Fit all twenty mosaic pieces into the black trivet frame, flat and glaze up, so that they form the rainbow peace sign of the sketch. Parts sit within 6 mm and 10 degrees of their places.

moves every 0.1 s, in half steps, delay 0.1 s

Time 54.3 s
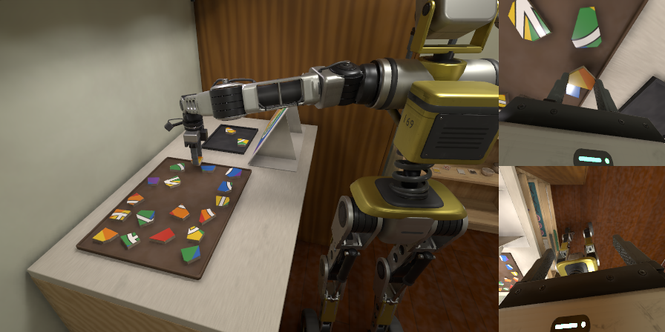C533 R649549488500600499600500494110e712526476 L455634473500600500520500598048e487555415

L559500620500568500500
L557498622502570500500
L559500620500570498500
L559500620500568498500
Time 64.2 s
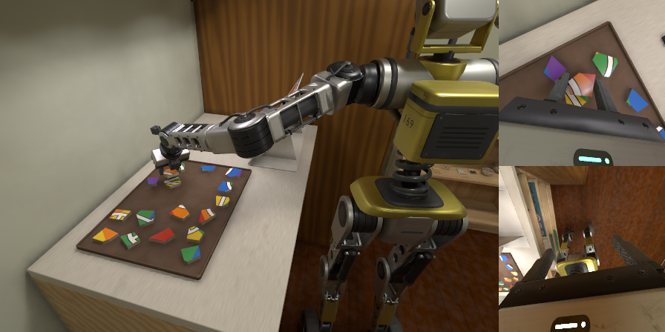C533 R649549488500600499600500494110e712526476 L433633454473585546586501550047e501566383

L578498603500530500500e481494525
L578500603500528500500e479494531
L580498603502528498500e474494541
L580498603502530498500e472492549
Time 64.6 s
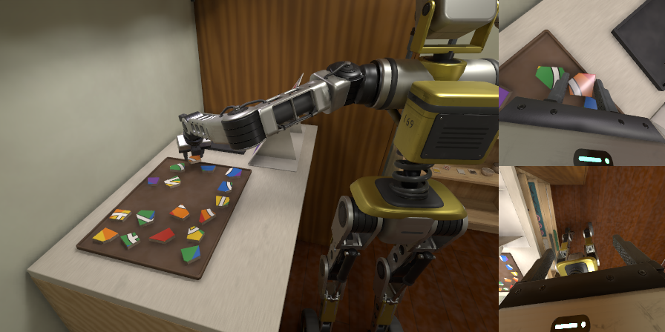C533 R649548488500600499600500494110e712526476 L451633477484585551595500530047e496564390

L578498601500528500500e472496557
L578498603500528500500
L578498603500528500500
L578498601500528500500
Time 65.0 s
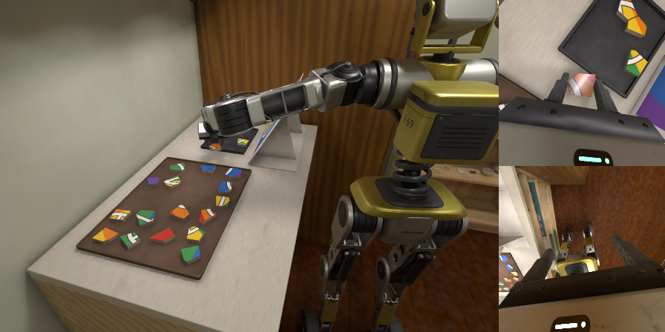C533 R649548488500600499600500494110e712526476 L469633500495585553600500508047e489562405

L576498599500528500500e474456603
L576500601500528500500e484454609
L580504599500528500500e496472610
L572500593502526500500e504482602
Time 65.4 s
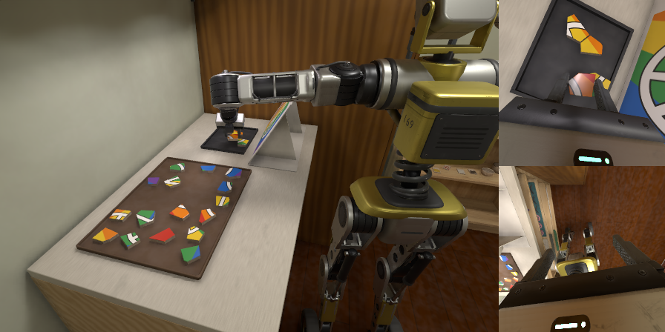C533 R649548488500600499600500494110e712526476 L487633522507585552599501486047e486554429

L565500581500524500500e513490589
L550504562500518500500e513500571
Re498502502 L534510543500512500500e512504551
L519510525502508500500
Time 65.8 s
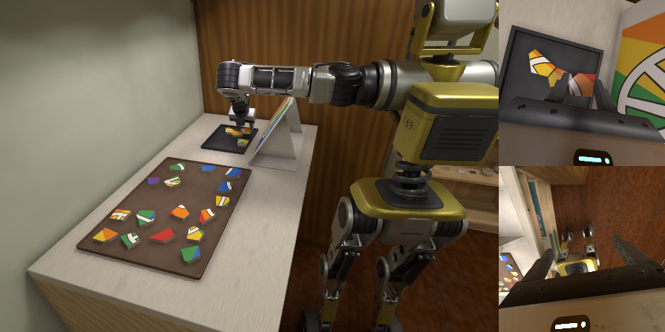C533 R649548488500600499600500494110e712527476 L498634537514585551596500473047e489553445

L508510510
L502506504
hold
hold
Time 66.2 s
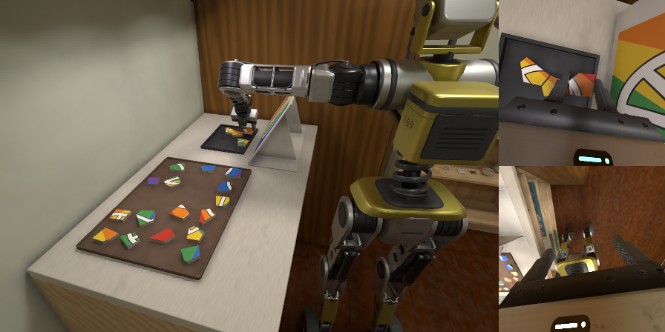C533 R649549488500600499600500494110e712527476 L499636538515585551596501471047e489553447

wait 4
L498500502
L498502504
L500504504498500498500
L500506502
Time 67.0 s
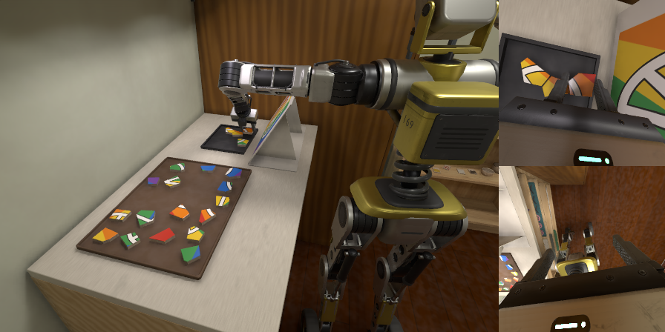C533 R649549488500600499600500494110e712527476 L499636538515585551596500471047e490553448

L498508500500500500500
L500510500
hold
L500504498
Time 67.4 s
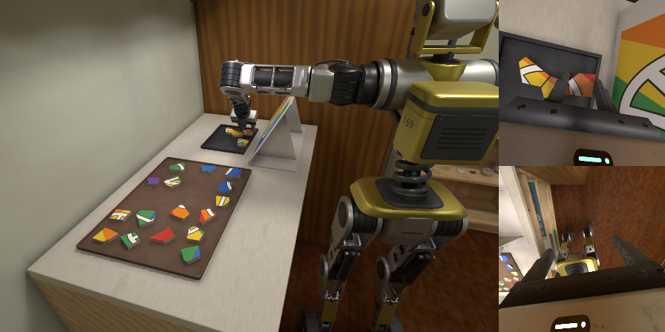C533 R649549488500600499600500494110e712527476 L499638539515585551596500471047e490554449

hold
hold
hold
L500500500500500500514
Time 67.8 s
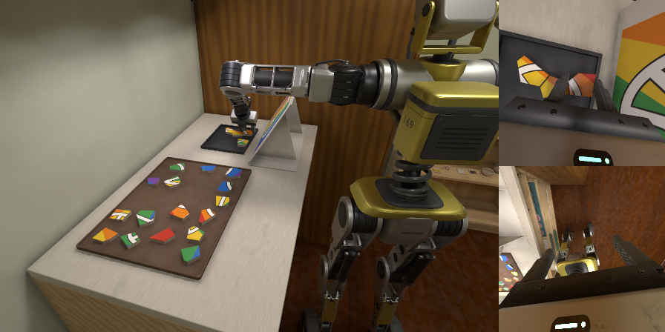C533 R649549488500600499600500494110e712527476 L499638538515585551596500471047e490554449

L500500500500500500506
hold
hold
hold
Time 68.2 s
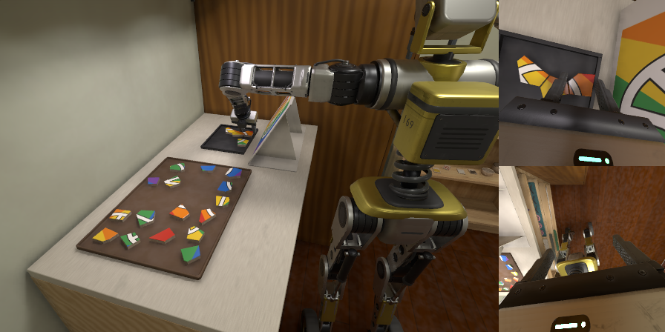C533 R649549488500600499600500494110e712527476 L499638538515585551596500471053e490554449

hold
L500492498
L498484492498498502500
L491478478498492502504
L484476457496486500500
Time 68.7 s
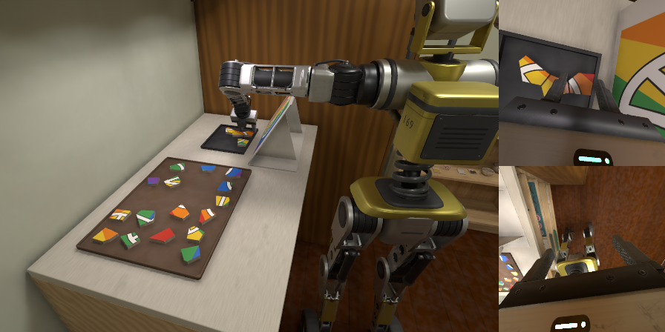C533 R649549488500600499600500494110e712527476 L499636537514585550596501472054e489553445

L475482431494480500500
L467490411492474502500
L460496394490468502500
L456498384490466500500
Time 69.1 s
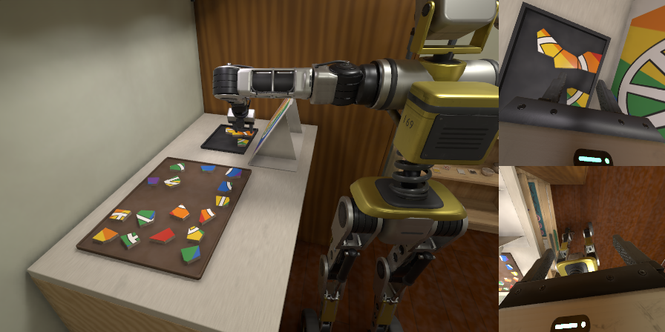C533 R649549488500600499600500494110e712527476 L492632520505588548599500489057e486554426

L455502378488464500500
L455502376488464500505e518506397
L455502376488464498500e526504401
L455502376486464495500e532502407
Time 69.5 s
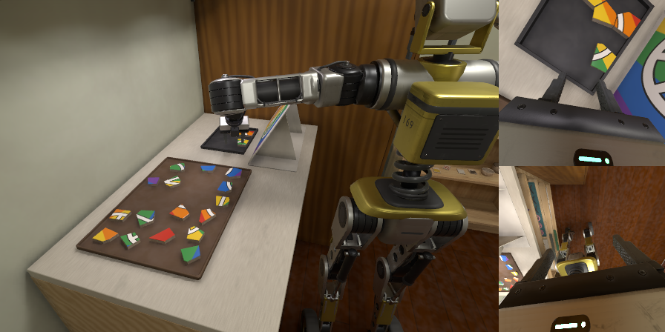C533 R649549488500600499600500494110e712527476 L482633493493592540598500517062e490555402

L455502376486464495500e535496417
L457502376486464495500e537488425
L457500376486462493500e539488433
L455502376486462493500e538486441
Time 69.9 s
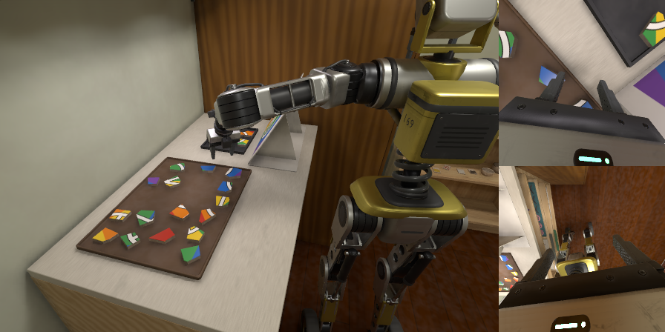C533 R649549488500600499600500494110e712527476 L472633465487595527590500544062e498553384

L455502376486464491500e538486447
L457502376488464492500e536480459
L457502376488464492500e525452473
L457502374490464490500e510428496
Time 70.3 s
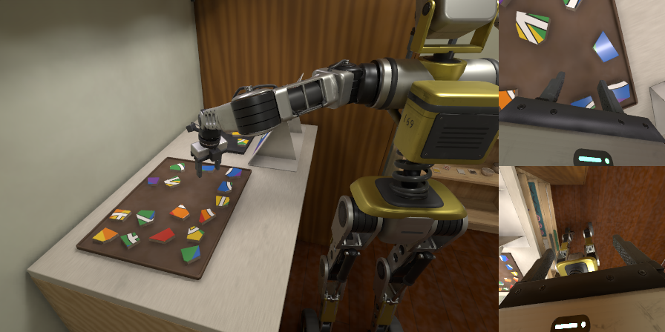C533 R649548488500600499600500494110e712527476 L462633438487598514573500568062e505547375

L457500376492464490500e504428508
L457500376492464492500e502452508
L457502376492464492500e502482502
L457500378494464492500e502510494
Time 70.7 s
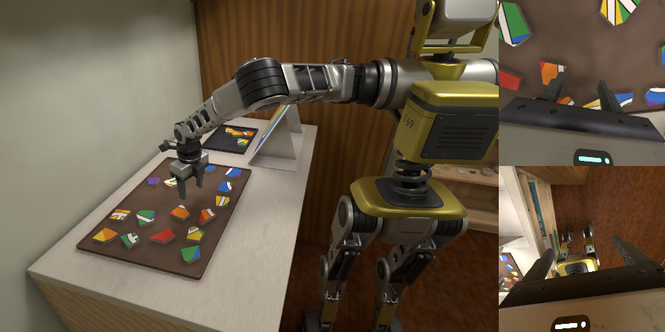C533 R649548488500600499600500494110e712526476 L452633410492600505552500586062e506536376

L462500388496466492500e504528488
L468502401496470492500
L475506423496478494500
L482510447496486496500
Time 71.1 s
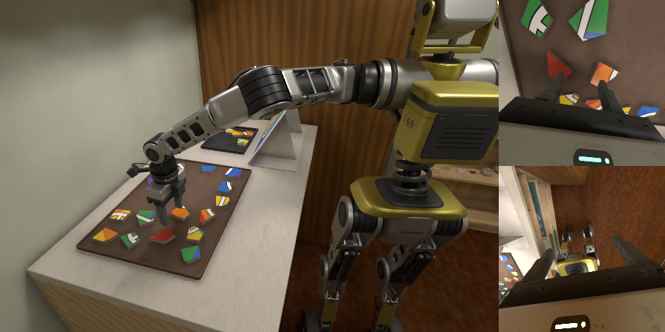C533 R649549488500600499600500494110e712527476 L444634386498600501529499596062e506543374

L489510470498492496500
L495508486498496498500
L498506496498498500500
hold
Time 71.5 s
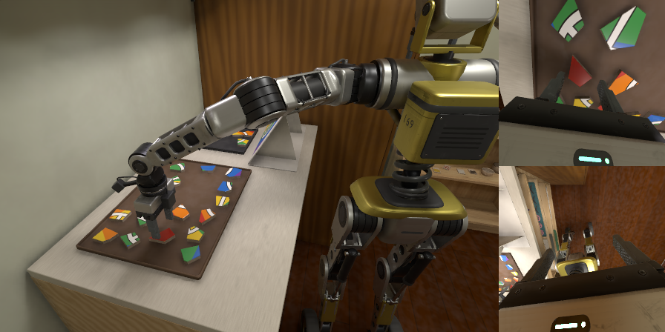C533 R649548488500600499600500494110e712527476 L442636380500600500524500597062e505546375

hold
hold
hold
L500508500500502500500
L500516500
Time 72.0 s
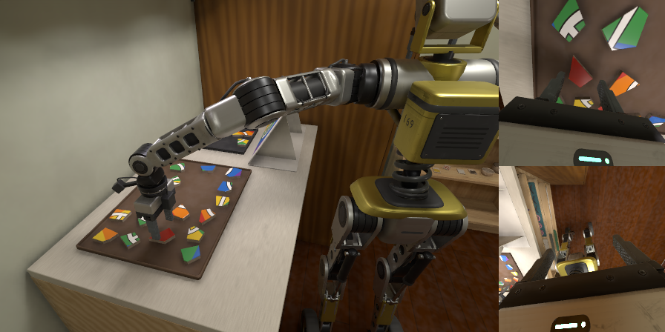C533 R649549488500600499600500494110e712527476 L442636380500600500524500597062e505546375

L500520500500502500500
L500522500
L500516500
L500510500
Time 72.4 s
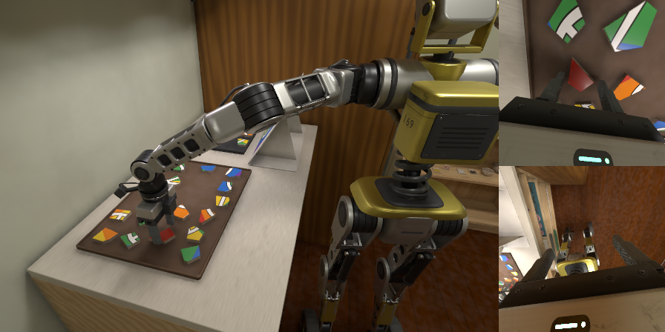C533 R649549488500600499600500494110e712527476 L442641380500600500525500597062e504549376

hold
hold
L500500500500500500478
hold
hold
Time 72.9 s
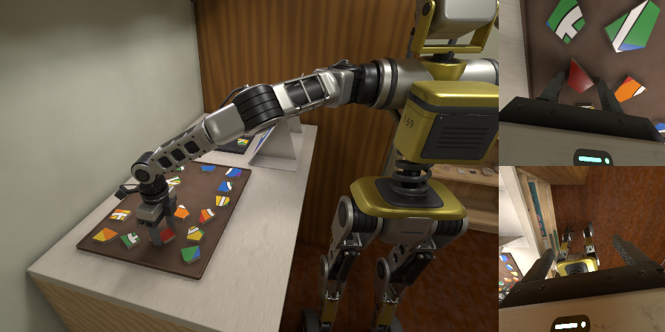C533 R649549488500600499600500494110e712527476 L442641380500600500525500597049e504549376

hold
L500498500
L500490500
L500480500500500500490
L500474500
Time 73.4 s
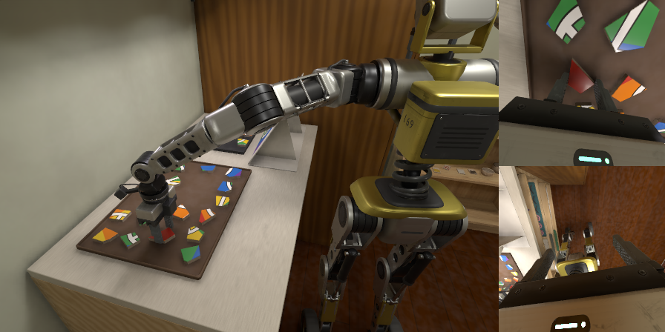C533 R649549488500600499600500494110e712527476 L442640380500600500525500597047e504548376

L500472500
L500482500
hold
L500500500
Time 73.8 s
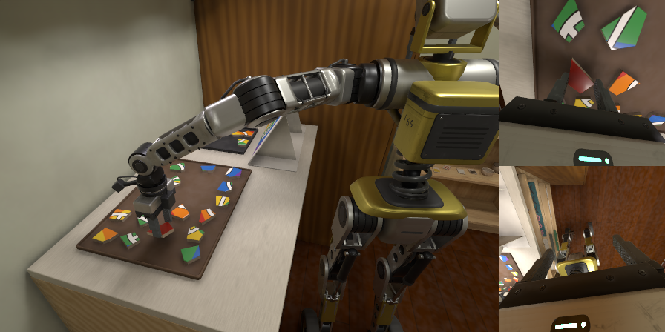C533 R649549488500600499600500494110e712527476 L442635380500600500525500597047e505545375

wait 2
L502498502
L504498508500502500500
L509500524500504500500
L514500545500508500500
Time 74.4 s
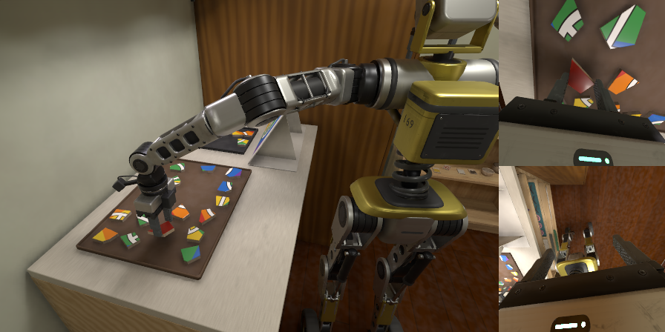C533 R649548488500600499600500494110e712527476 L442635382500600500526500597047e505544375

L523498569500512500500
L533498589500514500500e496474510
L538498606502516500500
L542498616502520498500
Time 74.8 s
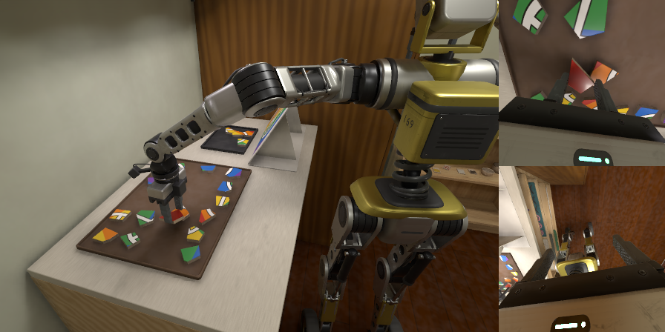C533 R649549488500600499600500494110e712527476 L448635398499600500535501594047e504538378

L543498620500520498500
L543498620500520500500e474484541
L543498620500520500500e474494541
L541496618500520500500e472500547
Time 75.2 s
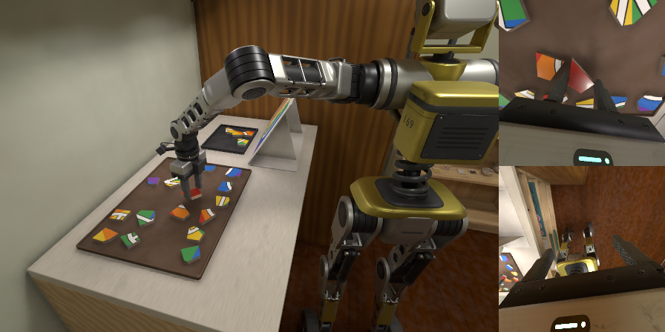C533 R649548488500600499600500494110e712526476 L458634425500600500549500587047e498534388

L543498620500520500500e470506553
L543498620502518498500e470512557
L543498620502518498500e470520563
L543500620500520500500e471528565
